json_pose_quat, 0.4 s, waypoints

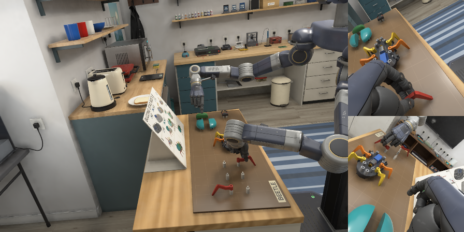R 598 -202 941, 0 25 -97, 0 97 25, 62, tips 15 -6 124, 15 99 125, 6 44 74, -10 40 66, -22 39 59. L 442 173 869, -25 0 -97, 0 100 0, 0, tips 15 -39 124, 24 -53 125, 6 -54 126, -10 -40 60, -21 -40 54. Base. Camera 643 1006 1480, 8 -90 -42, -99 -4 -12
{"right": {"position": [0.598, -0.202, 0.941], "rotation": [0.000, -0.001, 0.992, 0.127], "gripper": 0.062, "thumb": [0.015, -0.006, 0.124], "index": [0.015, 0.099, 0.125], "middle": [0.006, 0.044, 0.074], "ring": [-0.010, 0.040, 0.066], "little": [-0.022, 0.039, 0.059]}, "left": {"position": [0.442, 0.173, 0.869], "rotation": [0.128, 0.001, -0.992, 0.002], "gripper": 0.000, "thumb": [0.015, -0.039, 0.124], "index": [0.024, -0.053, 0.125], "middle": [0.006, -0.054, 0.126], "ring": [-0.010, -0.040, 0.060], "little": [-0.021, -0.040, 0.054]}, "base": [0.000, 0.000, 0.000]}

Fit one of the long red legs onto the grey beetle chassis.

{"right": {"little": [-0.021, 0.039, 0.059]}, "left": {"position": [0.442, 0.165, 0.891], "rotation": [0.128, -0.016, -0.992, 0.000], "thumb": [0.023, -0.085, 0.092], "index": [0.018, -0.029, 0.112], "middle": [0.004, -0.028, 0.108], "ring": [-0.010, -0.042, 0.056], "little": [-0.021, -0.040, 0.052]}}
